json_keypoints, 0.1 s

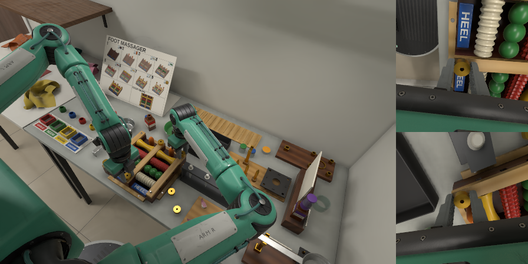R 587 -70 66, 0 1 -100, -99 14 0, 26. L 382 24 66, 0 0 -100, 100 -3 0, 25. Base. Camera 149 -403 780, 59 36 -73, 58 -81 6
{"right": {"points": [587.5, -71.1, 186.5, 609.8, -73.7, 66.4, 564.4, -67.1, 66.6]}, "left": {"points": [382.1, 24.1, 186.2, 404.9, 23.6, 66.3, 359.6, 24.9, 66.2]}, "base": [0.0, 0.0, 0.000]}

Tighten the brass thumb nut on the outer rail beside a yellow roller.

{"right": {"points": [587.8, -70.9, 186.6, 597.1, -71.6, 66.5, 577.3, -68.6, 66.6]}, "left": {"points": [382.2, 24.3, 186.5, 392.3, 24.0, 66.6, 372.3, 24.7, 66.5]}, "base": [-0.1, -0.1, 0.000]}
